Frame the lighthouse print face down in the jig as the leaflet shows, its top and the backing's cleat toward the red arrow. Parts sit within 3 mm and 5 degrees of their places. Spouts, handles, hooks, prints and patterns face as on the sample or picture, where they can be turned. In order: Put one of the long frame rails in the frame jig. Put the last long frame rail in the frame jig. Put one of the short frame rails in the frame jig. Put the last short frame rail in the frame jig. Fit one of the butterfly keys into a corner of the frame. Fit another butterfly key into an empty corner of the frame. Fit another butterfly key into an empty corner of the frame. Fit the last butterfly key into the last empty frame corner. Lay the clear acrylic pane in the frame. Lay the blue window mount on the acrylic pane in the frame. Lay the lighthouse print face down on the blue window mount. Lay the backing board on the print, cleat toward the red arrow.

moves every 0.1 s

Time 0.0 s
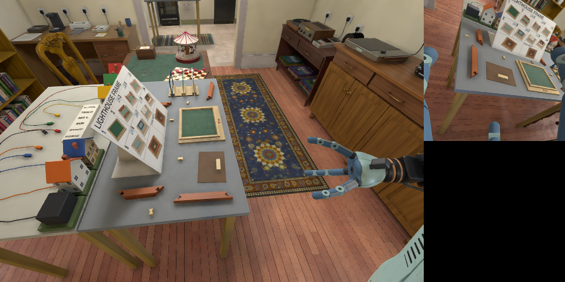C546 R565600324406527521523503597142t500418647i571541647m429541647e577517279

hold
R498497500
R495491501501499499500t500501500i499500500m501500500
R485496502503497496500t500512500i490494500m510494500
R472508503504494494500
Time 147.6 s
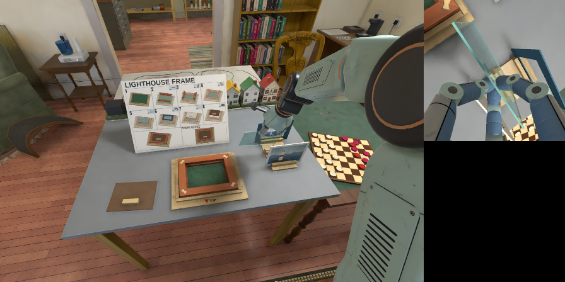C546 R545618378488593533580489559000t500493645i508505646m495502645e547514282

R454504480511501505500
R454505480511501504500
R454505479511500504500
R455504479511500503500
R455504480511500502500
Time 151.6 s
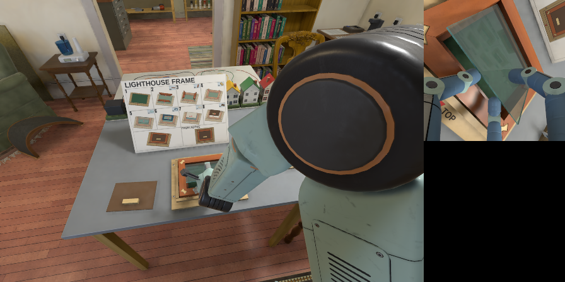C546 R492645343490578562580469552040t500472647i525514646m476514647e524516280

R501509499484500497500
R500505499485500498500
R500502498487500499500
R501502497488500498500t500499500
R501502497489500498500
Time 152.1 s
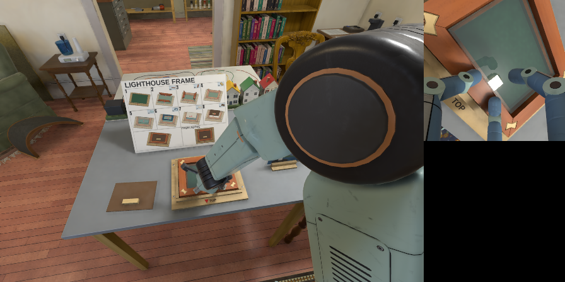C546 R493647342494591540579480558039t500473646i525514646m476514647e526516281

R500502497491500499500t500498500
R499502499493499499500
R499502505
R499501509t500498501m498499500
R499500510t500498501
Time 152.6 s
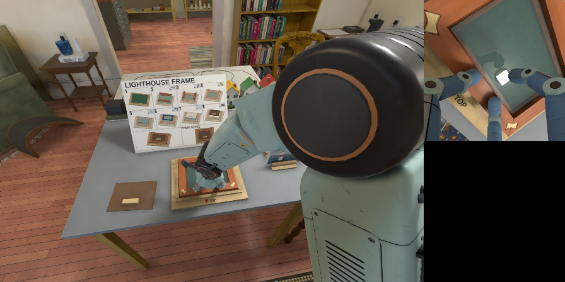C546 R492648343495595531578485560040t500472646i525514646m476514646e526517283

R499497508
R500492505
R500489503t500501500
R500492501m501500500
hold
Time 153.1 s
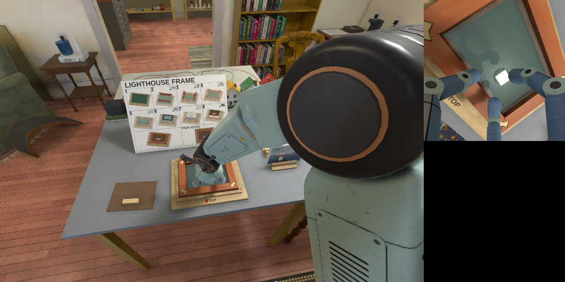C546 R492644345495595531578485560041t500472647i525514646m475514646e527516282

hold
R500495500502499502500
R501488500505498504500t500505500i496498500m504498500
R502481499508497507500
R501478499509496509500i496497500
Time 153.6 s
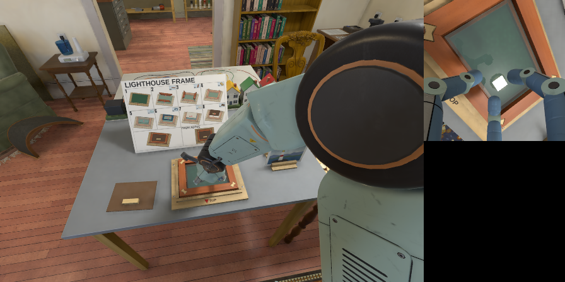C546 R492640345488592537577485561034t500475647i522513647m478513646e530513277

R502481500507497508500t500504499i496497499m504498499
R503486501505498507500t500501500i499499500m501500500
R503487503504498506500
R504487504505498506500t500499500
R505486506505498507500
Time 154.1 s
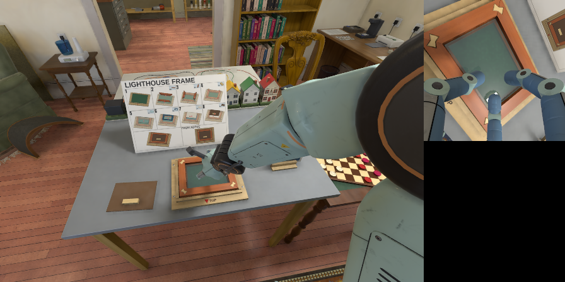C546 R493631346474585546576489564029t500478647i520511646m480512646e536509270

R512485512503498509500
R518484518501498512500
R525486526499498513500
R529490531497498512500
R531494534494496510500
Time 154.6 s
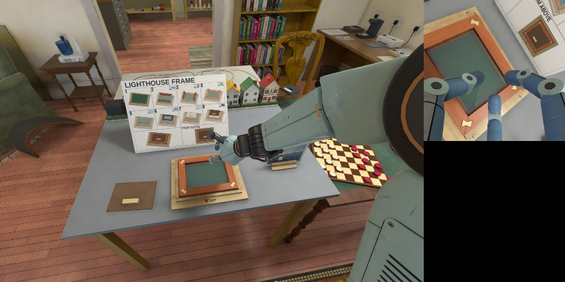C546 R502623358456577546575504566030t500477646i520511646m480512646e541509272

R535495536492495508500
R537496535490494504500
R539496535488493500500
R540496533488493496500
R542496533488493492500
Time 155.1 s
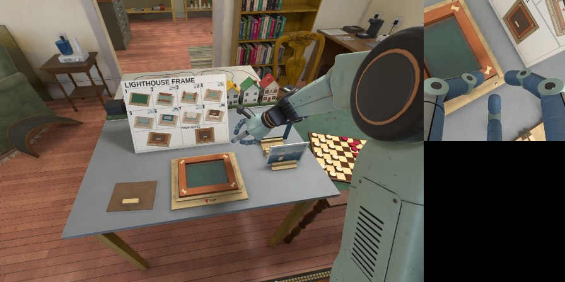C546 R522621376448582524567521571030t500477646i520511646m480512646e549519290

R541496531489495489500
R541496530490497486500
R541496528491499484500
R540496527492501484500
R540497528494503483500
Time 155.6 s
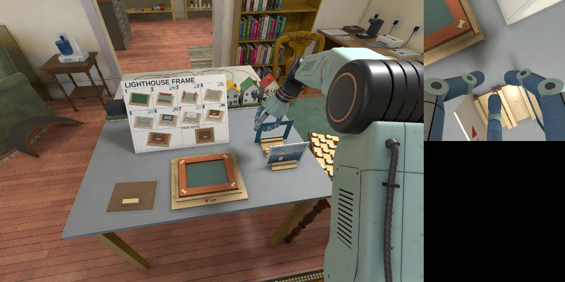C546 R546619392469595505568519571030t500477646i520511646m480512646e554532306

R539497528496505483500
R539498527497506484500
R536500524498507485500
R527504519499506489500
R516508512499504492500
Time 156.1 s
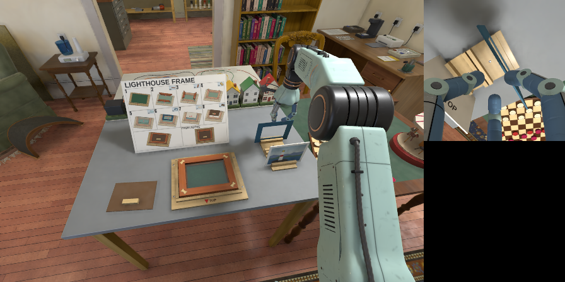C546 R566619404496600500578503562030t500477646i520511646m480512646e557549318

R508508506499502495500
R502504503
R500500501
hold
hold
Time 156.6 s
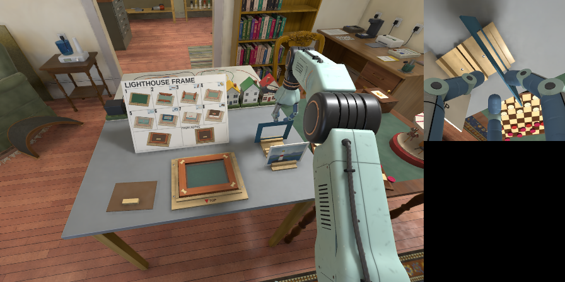C546 R568621406500600499580500561030t500477646i520511646m480512646e557552320

R497506502499498500500
R495512504498496500500
R495513504498497500500
R498510502
R500508500
